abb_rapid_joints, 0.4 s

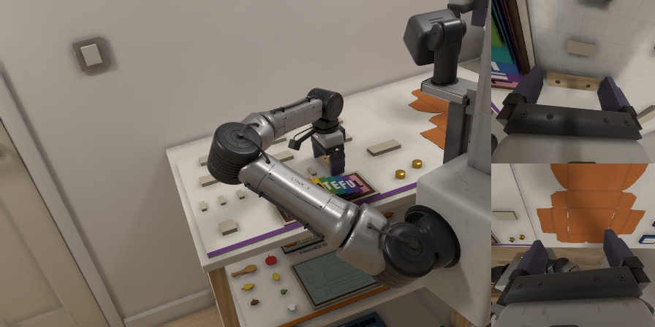R joints 164 49 -133 89 -48 110 -150, 402 -372 273, 0 0 -100, 0 -100 0, 94. L joints 122 31 -106 114 116 -81 -25, 432 94 27, 0 0 -100, 98 -21 0, 94. Torso joints 87. Base. Camera -381 684 684, 78 -33 -53, -48 -86 -16
T_ROB_R: MoveAbsJ [163.9,48.9,-133.0,89.3,-48.0,110.5,-149.8], vmax, fine, tool0;
T_ROB_R: g_MoveTo 94.0;
T_ROB_L: MoveAbsJ [121.9,31.3,-105.6,113.5,115.7,-81.4,-25.4], vmax, fine, tool0;
T_ROB_L: g_MoveTo 93.5;
Set_torso [87.2];
Set_base [0.0,0.0,0.0];

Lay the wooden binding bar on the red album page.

T_ROB_L: MoveAbsJ [121.9,31.3,-105.6,113.5,115.7,-81.5,-25.5], vmax, fine, tool0;
T_ROB_L: g_MoveTo 73.0;
Set_base [0.0,0.1,0.0];
